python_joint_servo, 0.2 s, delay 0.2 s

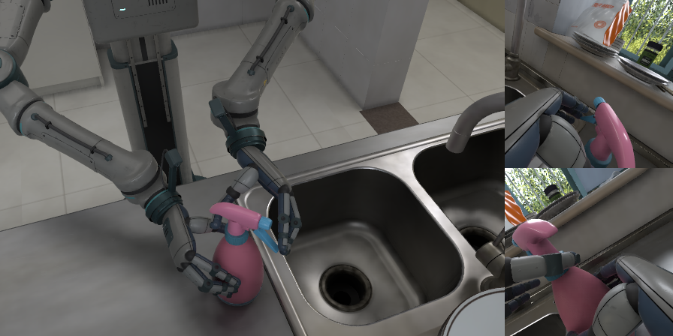R joints 72 28 92 69 -4 23 -27, 766 0 83, 44 83 -34, 88 -47 0, 72, tips 15 7 122, 21 94 122, 4 95 123, -12 96 120, -28 92 103. L joints 100 22 65 75 16 50 -28, 780 17 162, 64 -61 -47, -70 -72 -1, 93, tips 15 7 122, 21 -101 120, 4 -102 123, -13 -101 120, -28 -99 100. Torso joints 760. Camera 1151 -126 713, -65 25 -72, 35 94 1
right.servo_j([1.250, 0.483, 1.605, 1.212, -0.078, 0.396, -0.478])
right.gripper.move(0.072)
right.move_thumb(0.015, 0.007, 0.122)
right.move_index(0.021, 0.094, 0.122)
right.move_middle(0.004, 0.095, 0.123)
right.move_ring(-0.012, 0.096, 0.120)
right.move_little(-0.028, 0.092, 0.103)
left.servo_j([1.753, 0.377, 1.133, 1.309, 0.273, 0.869, -0.491])
left.gripper.move(0.093)
left.move_thumb(0.015, 0.007, 0.122)
left.move_index(0.021, -0.101, 0.120)
left.move_middle(0.004, -0.102, 0.123)
left.move_ring(-0.013, -0.101, 0.120)
left.move_little(-0.028, -0.099, 0.100)
torso.move(0.760)

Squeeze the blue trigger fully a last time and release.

right.servo_j([1.247, 0.481, 1.608, 1.210, -0.085, 0.395, -0.477])
right.gripper.move(0.057)
right.move_thumb(0.014, 0.043, 0.115)
right.move_index(0.020, 0.082, 0.124)
right.move_middle(0.005, 0.079, 0.123)
right.move_ring(-0.012, 0.091, 0.121)
left.servo_j([1.751, 0.378, 1.134, 1.316, 0.268, 0.874, -0.481])
left.gripper.move(0.063)
left.move_thumb(0.015, -0.006, 0.122)
left.move_index(0.021, -0.087, 0.123)
left.move_middle(0.004, -0.101, 0.123)
left.move_ring(-0.013, -0.084, 0.120)
left.move_little(-0.028, -0.083, 0.106)
